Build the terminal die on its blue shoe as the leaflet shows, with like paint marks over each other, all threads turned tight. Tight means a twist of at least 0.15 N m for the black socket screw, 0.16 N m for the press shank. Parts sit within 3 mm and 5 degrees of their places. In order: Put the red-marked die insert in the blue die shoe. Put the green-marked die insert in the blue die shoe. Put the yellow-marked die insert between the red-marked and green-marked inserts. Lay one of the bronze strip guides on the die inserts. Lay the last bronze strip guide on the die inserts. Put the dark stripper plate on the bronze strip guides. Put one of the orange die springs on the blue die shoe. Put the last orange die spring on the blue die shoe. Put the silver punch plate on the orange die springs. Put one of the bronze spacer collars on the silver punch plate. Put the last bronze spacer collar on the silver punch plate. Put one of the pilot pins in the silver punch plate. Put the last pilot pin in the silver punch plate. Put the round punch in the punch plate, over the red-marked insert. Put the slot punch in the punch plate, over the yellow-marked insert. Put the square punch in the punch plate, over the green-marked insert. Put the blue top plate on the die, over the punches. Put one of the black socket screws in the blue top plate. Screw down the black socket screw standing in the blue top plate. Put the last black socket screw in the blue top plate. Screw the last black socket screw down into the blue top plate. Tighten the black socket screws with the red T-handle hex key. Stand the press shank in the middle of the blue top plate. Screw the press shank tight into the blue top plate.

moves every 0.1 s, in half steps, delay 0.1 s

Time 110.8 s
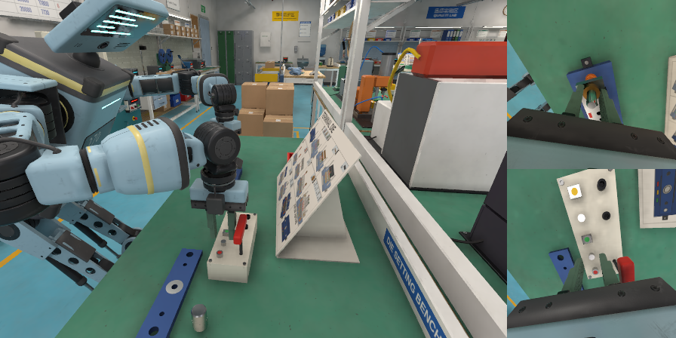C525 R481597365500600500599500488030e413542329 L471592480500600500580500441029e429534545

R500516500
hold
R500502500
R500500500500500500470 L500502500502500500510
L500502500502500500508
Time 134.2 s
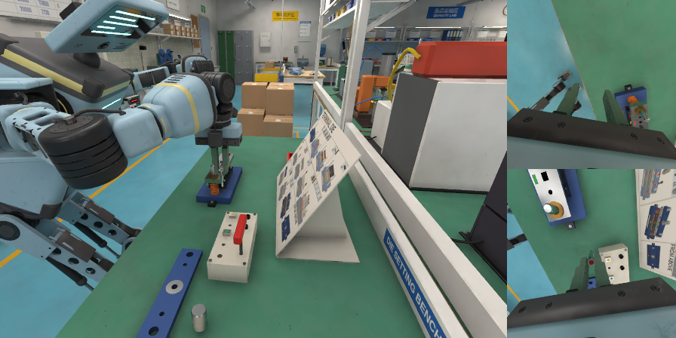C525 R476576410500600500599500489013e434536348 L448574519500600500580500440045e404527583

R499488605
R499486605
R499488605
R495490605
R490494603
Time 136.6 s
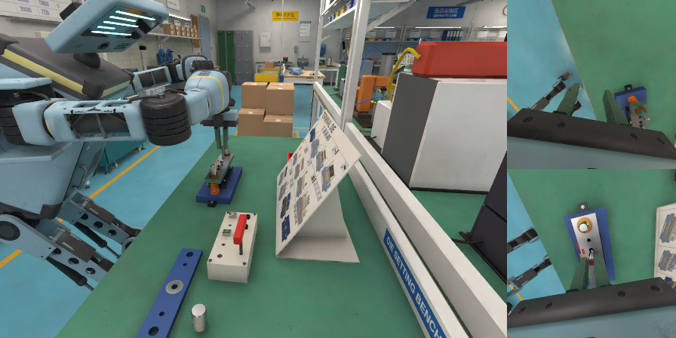C525 R470581465500600500599500488013e450536391 L447574519500600500580500440045e404527583

R500512500
R500512500
R500510500
R500510500
R500510500
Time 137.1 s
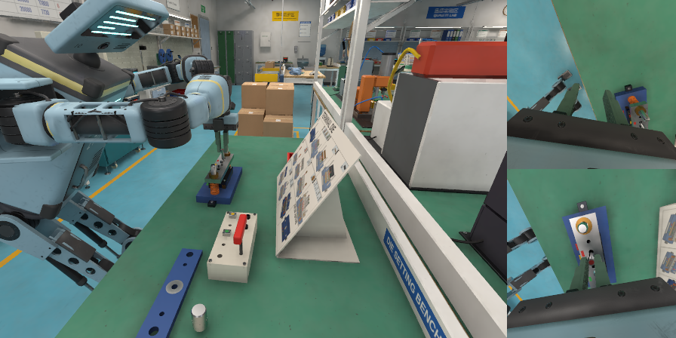C525 R470584465500600500599500488013e450537391 L448574519500600500580500440045e404527583

R500510500
R500510500
R500510500
R500510500
R500512500
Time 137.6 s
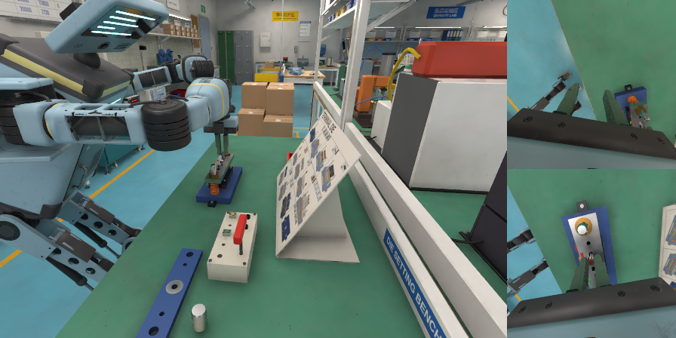C525 R470587465500600500599500489013e450539391 L447574519500600500580500440045e404527583

R500512500
R500510500
R500510500
R500510500
R500510500
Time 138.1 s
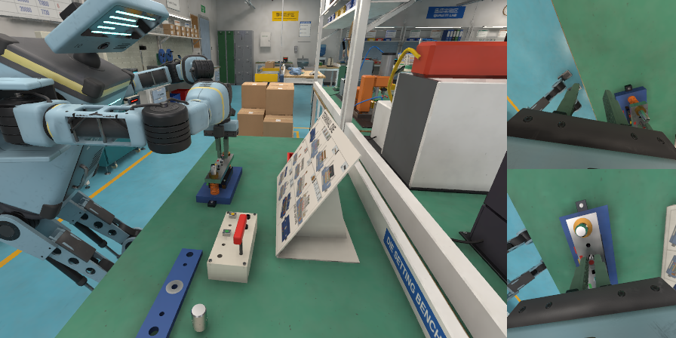C525 R470590465500600500599500488013e450541391 L447574519500600500580500440045e404527583

R500510500
R500508500
R500506500
R500504500
hold
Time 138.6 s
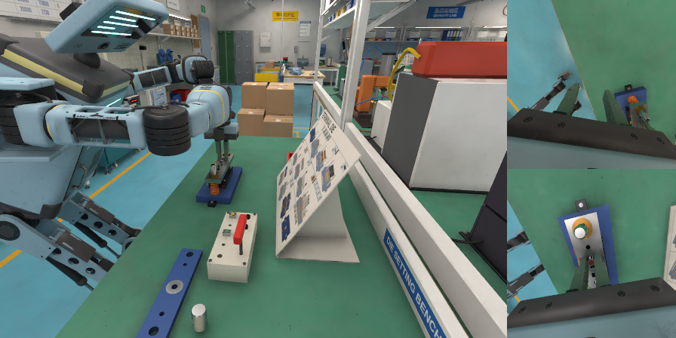C525 R470592465500600500599500488013e450542391 L447574519500600500580500440045e404527583

hold
R500502500500500500510
R500502500500500500508
hold
hold
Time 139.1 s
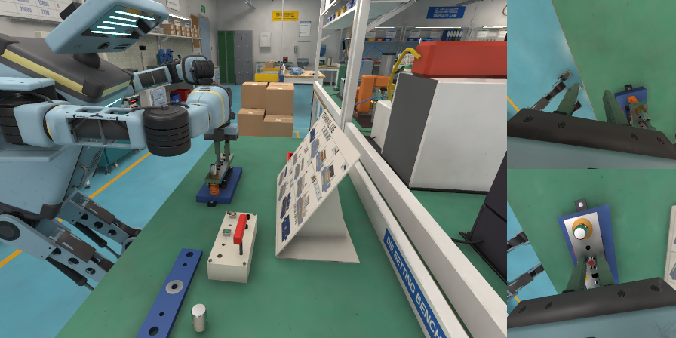C525 R470592465500600500599500488021e450542391 L448574519500600500580500440045e404527583

R500498500
R500488498
R502476498
R511472487
R521472472500500500515
R533472446
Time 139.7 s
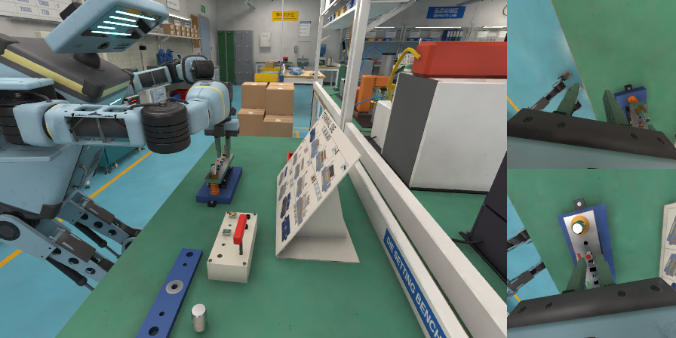C525 R472588463500600500599500489022e450540390 L447574519500600500580500440045e404527583

R541470426
R539472408
R530476402
R522482397
R517488392
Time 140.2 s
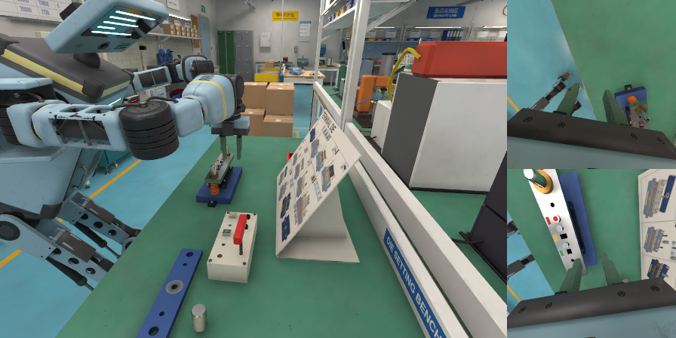C525 R481580441500600500599500489036e447537375 L448574519500600500580500440045e404527583

R511498392
R509506393
R507518393
R505528395e452506426
R502538405
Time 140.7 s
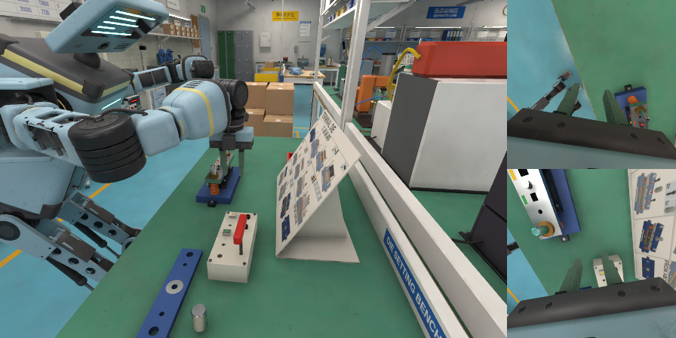C525 R483582411500600500599500489036e438538353 L447574519500600500580500440045e404527583

R504540419
R503542435
R505536453500500498500
R503528472
R501520488
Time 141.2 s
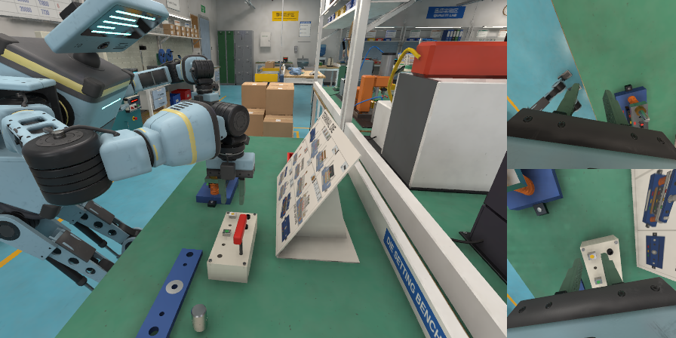C525 R484593393500600500599500489036e428542341 L447574519500600500580500440045e404527583

R502510496
hold
R500500500
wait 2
R500508500500498500500
R498518500
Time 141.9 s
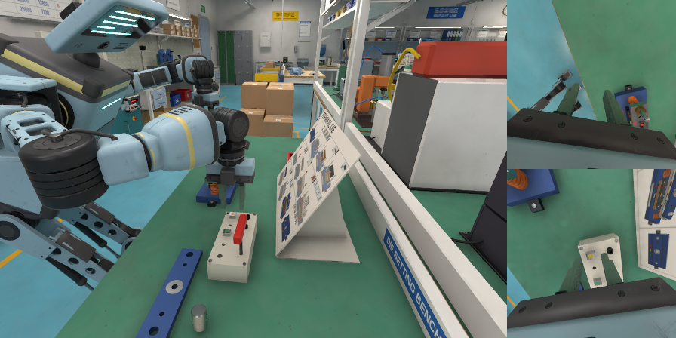C525 R484594392500600500599500489036e427542340 L447574519500600500580500440045e404527583

R498526500498498502500
R498528500
R500524500
R500514500
R500506500
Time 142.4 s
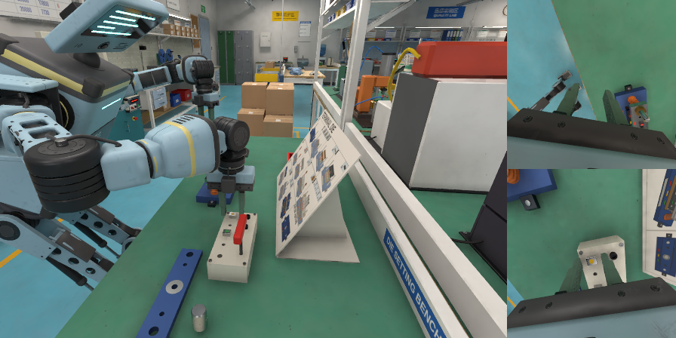C525 R484601392499600499600501490036e427545341 L448574519500600500580500440045e404527583

hold
R500502500500500500472
hold
hold
hold
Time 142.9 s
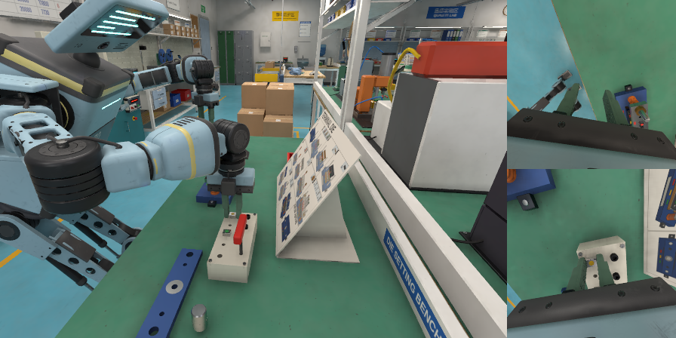C525 R484601392500600500600500490018e427545341 L447574519500600500580500440045e404527583

hold
hold
R500486500502500500500
R500474500
R500462498
R500456500
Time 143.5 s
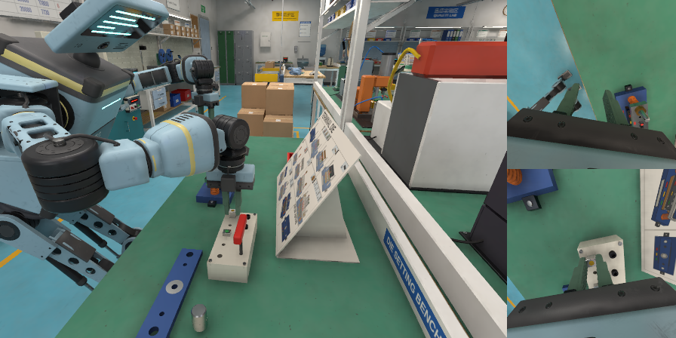C525 R484596392500600500600500490017e427544340 L447574519500600500580500440045e404527583

R498454502
R497456508
R495460531
R492464557e525484528
R486468582e534482541
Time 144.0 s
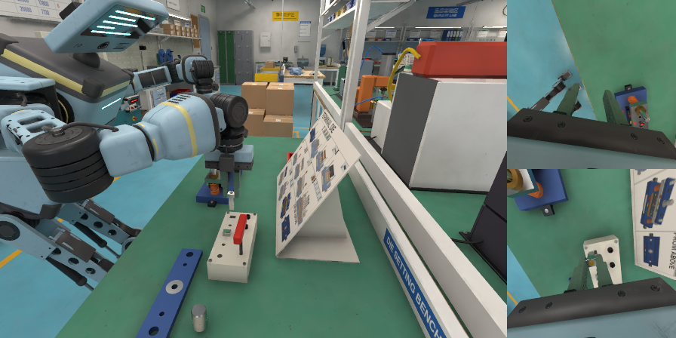C525 R483586397500600501599500490017e429540342 L447574519500600500580500440045e404527583

R484470598e539484550
R482472604500502500500e542486560
R483472606e543486568
R483470606e542486574
R482472604e538482579
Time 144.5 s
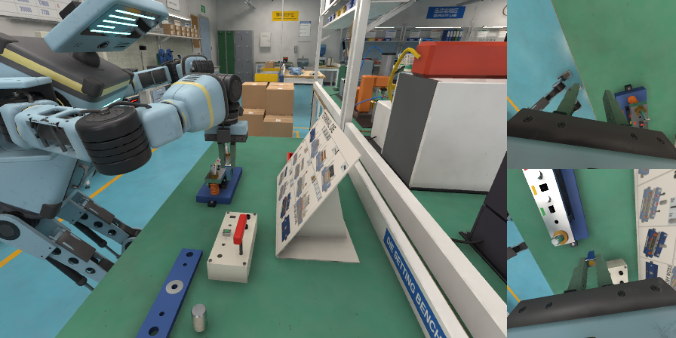C525 R479578423500600500599500489017e439536356 L447574519500600500580500440045e404526583

R480468605
R476470601
R471484589
R469500573
R475522551
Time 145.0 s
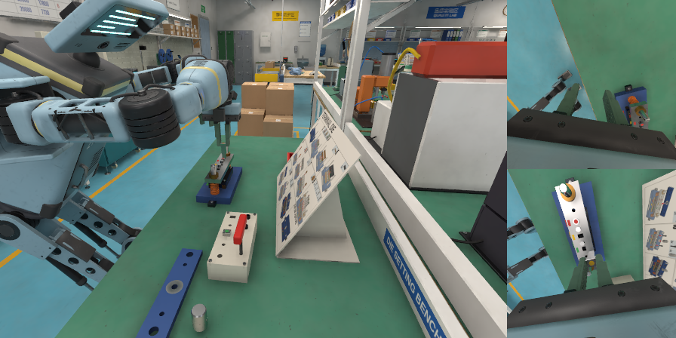C525 R472572451500600500599500489017e448532380 L447574519500600500580500440045e404526583

R481536534
R490534519
R497524506
R500512500
hold
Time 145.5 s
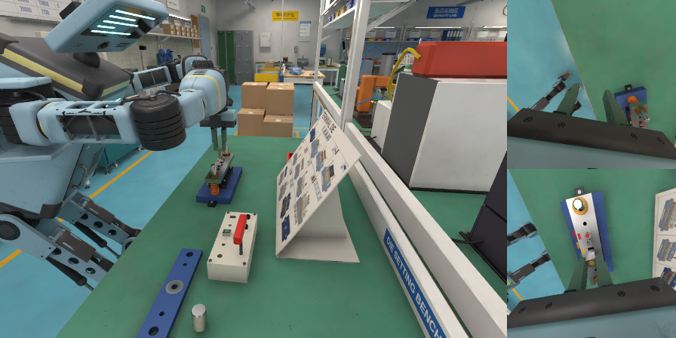C525 R469579456500600500599500489017e449535383 L448574519500600500580500440045e404526583

hold
hold
R500500500500502500500
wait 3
R498502500
R498506500500502500500
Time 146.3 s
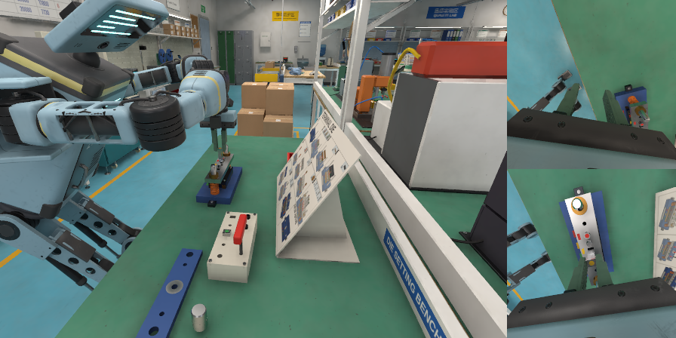C525 R469579456500600500599500488017e449535383 L447574519500600500580500440045e404526583

R498508500
R500510500
R500510500
R500510500
R500510500
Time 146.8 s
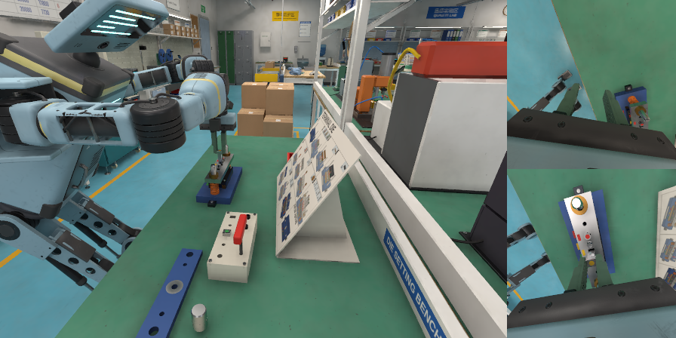C525 R469581456500600500599500487017e449537383 L448574519500600500580500440045e404526583

R500510500
R500510500
R500510500
R500512500
R500512500
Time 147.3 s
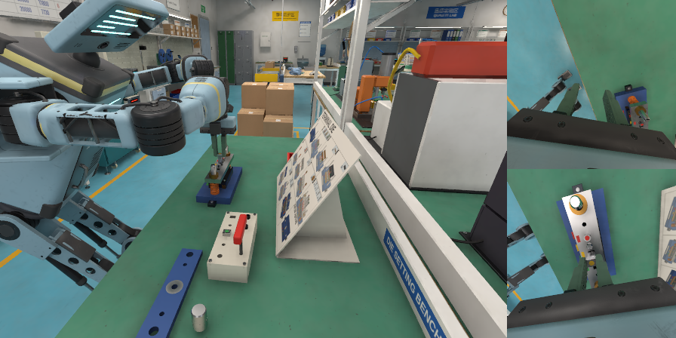C525 R469584456500600500599500487017e449538383 L448574519500600500580500440045e404526583

R500510500
R500510500
R500512500
R500512500
R500510498
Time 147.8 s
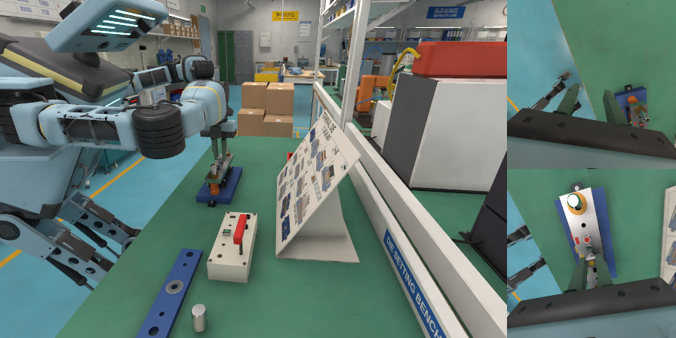C525 R469587456500600500599500487017e449540382 L448574519500600500580500440045e404526583

R500510498
R500510500
R500512500
R500510500
R500510498
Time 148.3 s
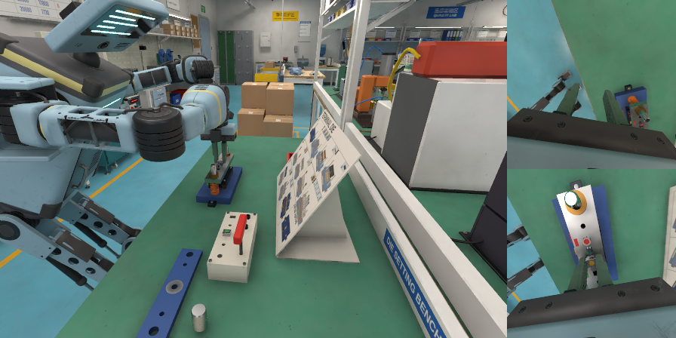C525 R469591456500600500599500487017e449542382 L448574519500600500580500440045e404526583

R500508498
R500506498
hold
hold
hold
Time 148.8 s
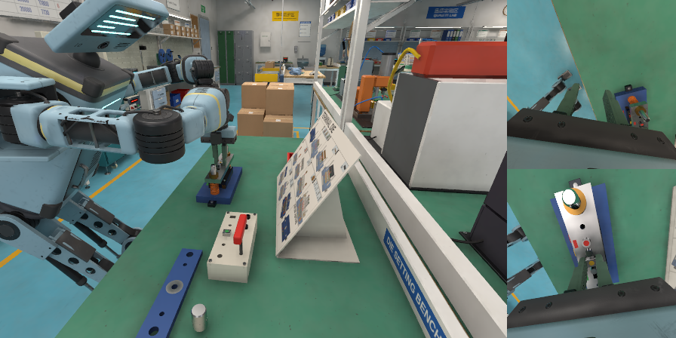C525 R469592456500600500599500487017e449542382 L447574519500600500580500440045e404526583

R500500500500500500510
R500500498500500500508
hold
R500500500
R500494502
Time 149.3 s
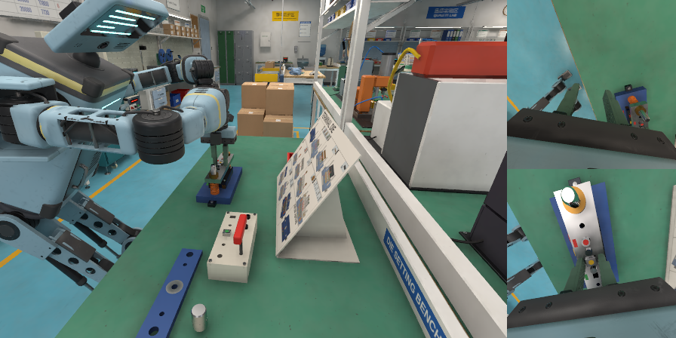C525 R469592456500600501599500487025e449542382 L447574519500600500580500440045e404526583

R500484502
R499468494
R500454480
R506448457498500500519
R511448433
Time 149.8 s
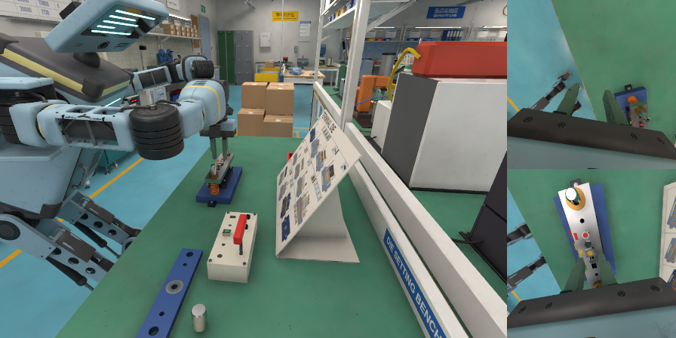C525 R469584453500600500599500487026e449539380 L447574519500600500580500440045e404526583

R520456416
R529468407e475482428
R535484404e473492432
R536502404e471504437
R534518402e467508437
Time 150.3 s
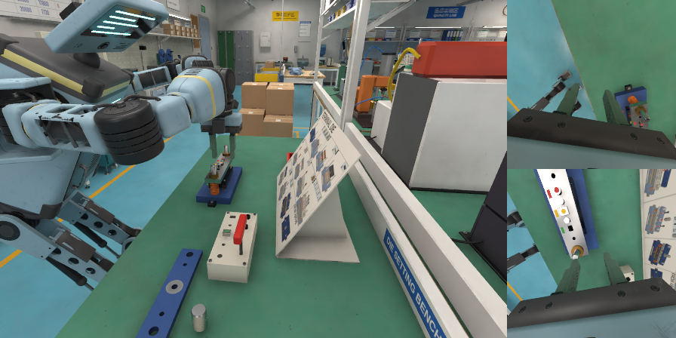C525 R477576427500600500599500487044e441535360 L447574519500600500580500440045e404527583

R526526403
R518530402
R512532400
R510530400
R506532401
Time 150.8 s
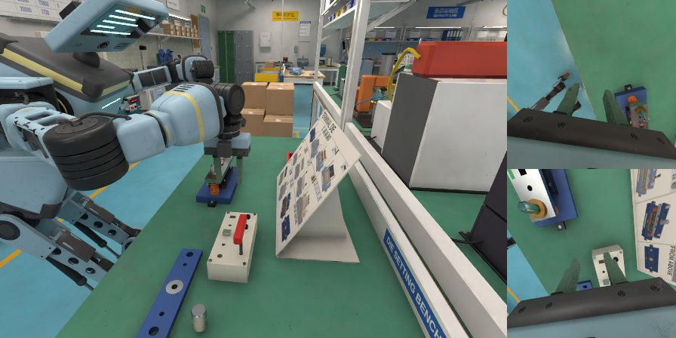C525 R482583403500600500599500488044e433538347 L447574519500600500580500440045e404526583

R502530403500498500500
R501528411
R500526422
R498526438
R498520458
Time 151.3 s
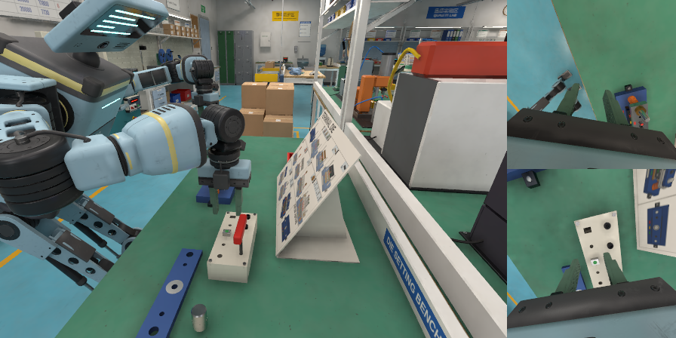C525 R482591379500600500599500488044e421541334 L447574519500600500580500440045e404526583

R499516474
R501510488
hold
hold
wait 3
R500508502
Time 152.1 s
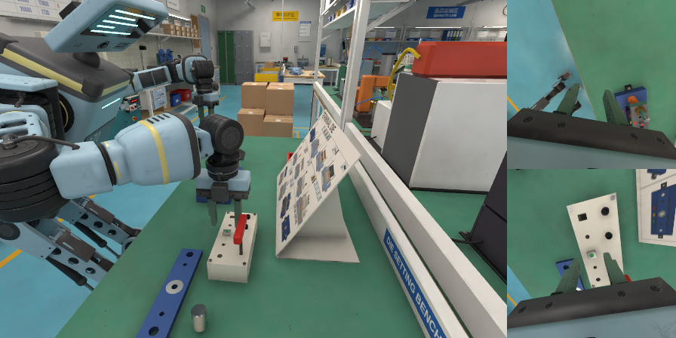C525 R482594374500600500599500488044e418542332 L447574519500600500580500440045e404526583

R500518502
R500526500
R500528500e498502498
R500524500500500498500
R500514500
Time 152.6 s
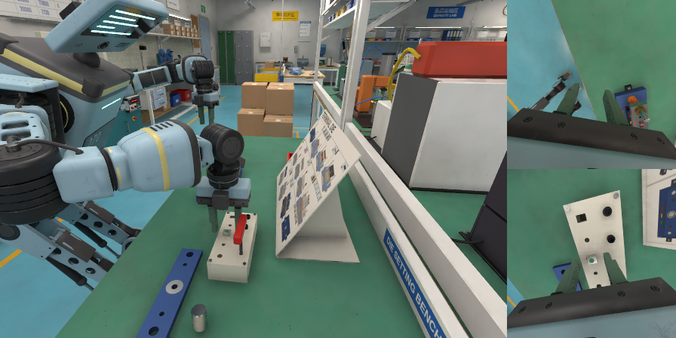C525 R482600374500600500599500488044e418543332 L448574519500600500580500440045e404527583

hold
hold
R500500500500500500464
hold
hold
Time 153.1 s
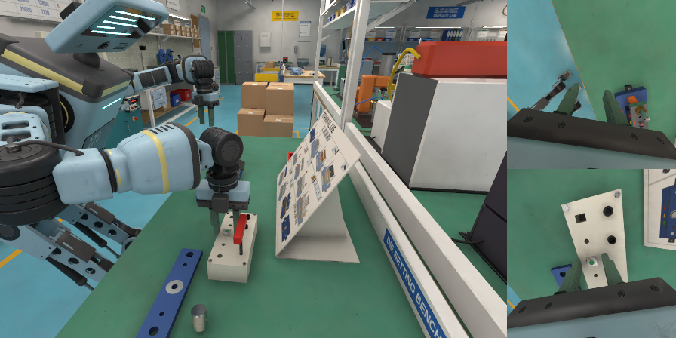C525 R482601374501600500599499488023e418543332 L448574519500600500580500440045e404527583

hold
hold
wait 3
R500490500
R500478500500500502500
R500466500
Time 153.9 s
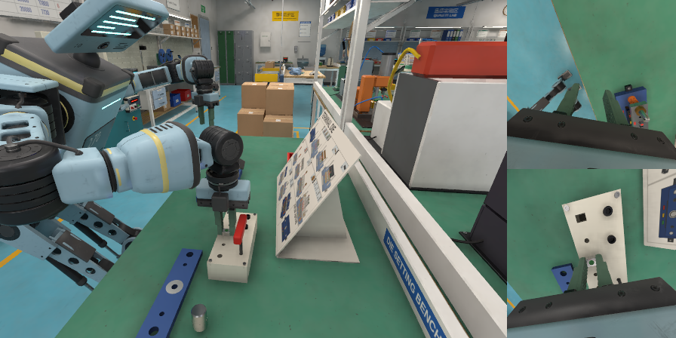C525 R482599374500600500599500488017e418543332 L448574519500600500580500440045e404527583

R500460502
R500456500
R498456504
R494460519
R488466537
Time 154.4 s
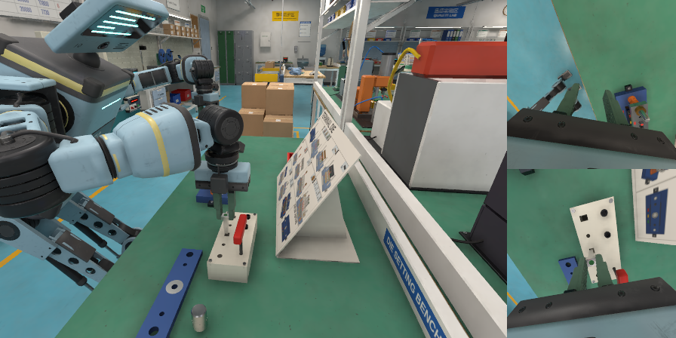C525 R481589375500600500599500488017e418540332 L447574519500600500580500440045e404527583

R480466560
R476462579
R475462589e533482529
R475462593
R475462593
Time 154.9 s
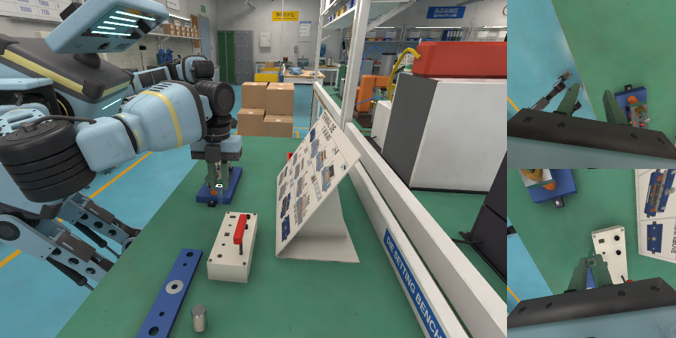C525 R476579394500600500599500488017e424537337 L447574519500600500580500440045e404527583

R477462593
R479464593
R482468596
R484470598e543478568
R486476600e542478576
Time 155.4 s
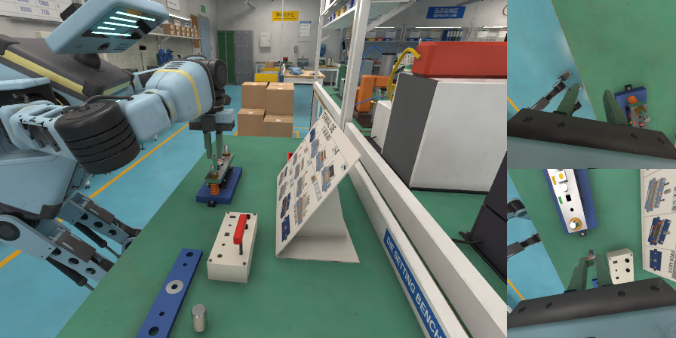C525 R470569420500600500599500488017e436533351 L448574519500600500580500440045e404527583

R490488598e538484579
R493504593e534494577
R496524577e524506560
R498540557
R499546534
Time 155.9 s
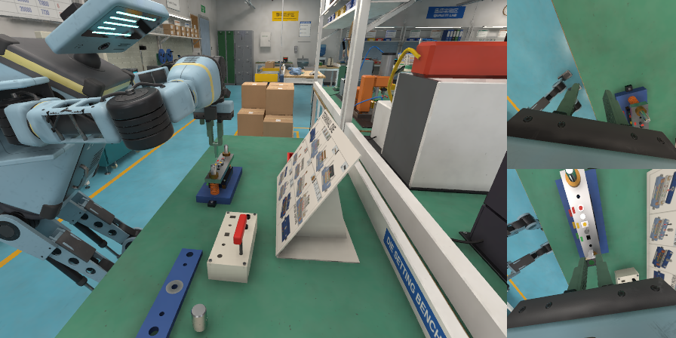C525 R468571445500600500599500488017e446531373 L448574519500600500580500440045e404526583

R500548516
R501534508
R500522502
R500510500
hold
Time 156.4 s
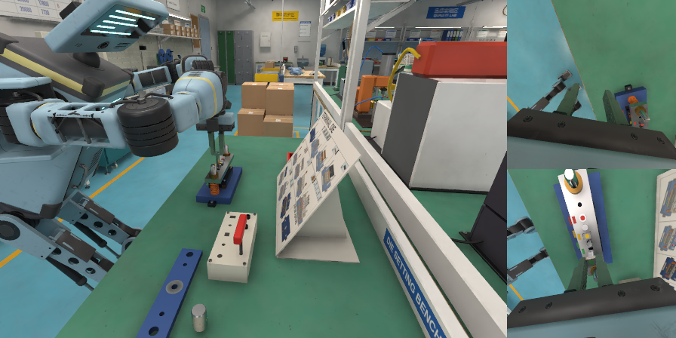C525 R468579447500600500599500488017e447535375 L447574519500600500580500440045e404526583

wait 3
R500502500
R500506498
R498508498
R498510498
R500512500
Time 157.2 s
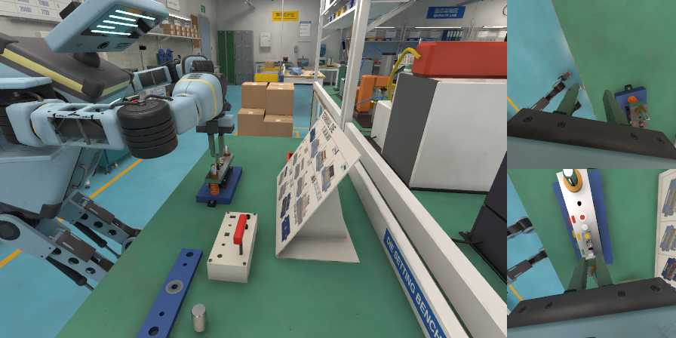C525 R468581447500600500599500488017e447536374 L448574519500600500580500440045e404526583

R500512500
R500510500
R500510500
R500510500
R500512500
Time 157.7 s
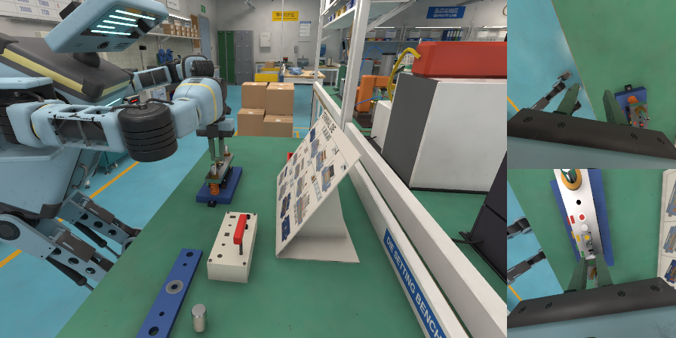C525 R468584447500600500599500488017e447538374 L447574519500600500580500440045e404526583

R500512500
R500510500
R500512500
R500516500 L500500500
R500522500
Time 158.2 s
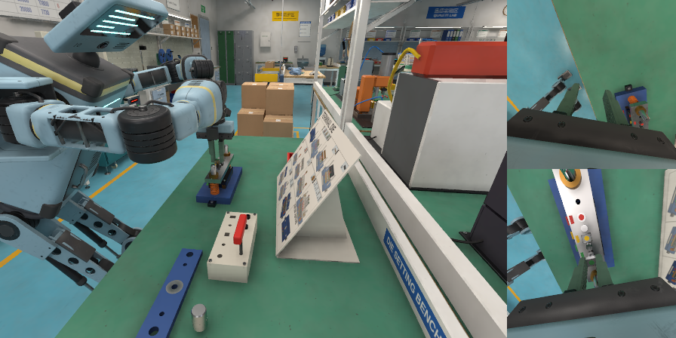C525 R468585447501600500599499488017e447538374 L447574519500600500580500440045e404526583

R500500500
hold
R502500500
hold
hold
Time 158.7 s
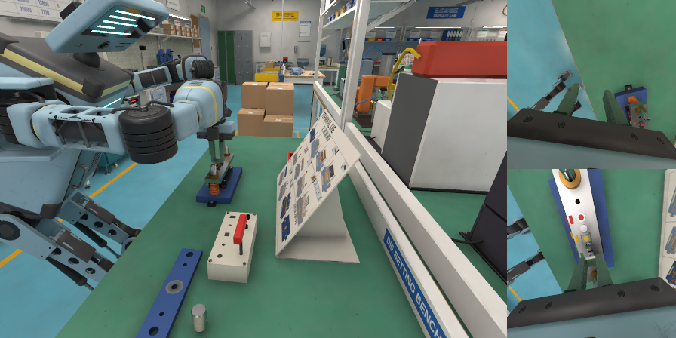C525 R468585447500600500599500488017e447539374 L447574519500600500580500440045e404526583

hold
R500502500
R500504500
R500506500
R500508500
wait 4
R502506500
hold
R500506498
R498508498
hold
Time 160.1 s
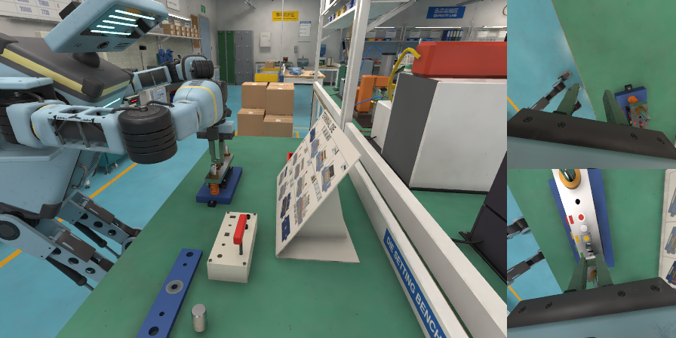C525 R468585447500600500599500488017e447539374 L447574519500600500580500440045e404526583

hold
R496506500
R496508502
R498508502
R500506502
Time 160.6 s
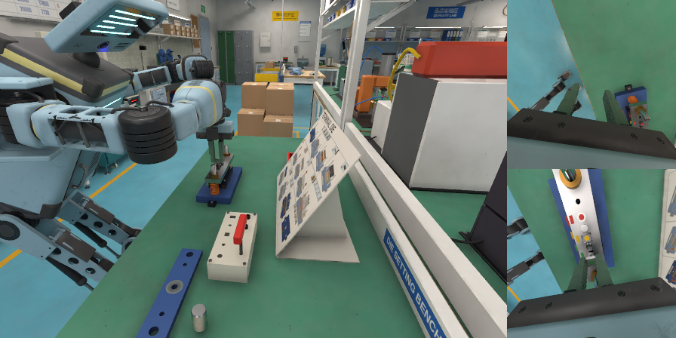C525 R468585447501600500599499488017e447539374 L447574519500600500580500440045e404526583

R502506504
R502508504
R504508502
R500500498
R500500498500500500500
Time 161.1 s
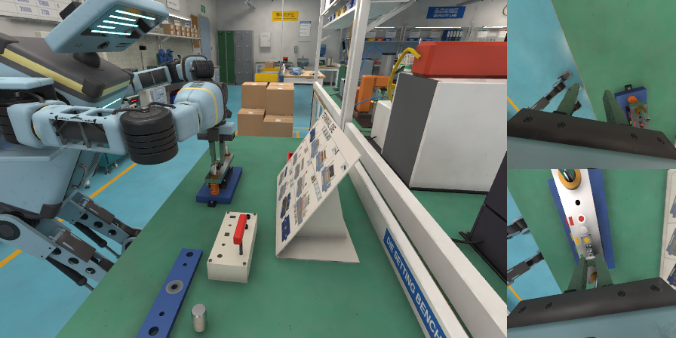C525 R468587447500600500599500489017e447539374 L447574519500600500580500440045e404526583

R500506498
R500510500
R500510500
R500508500
R500508500
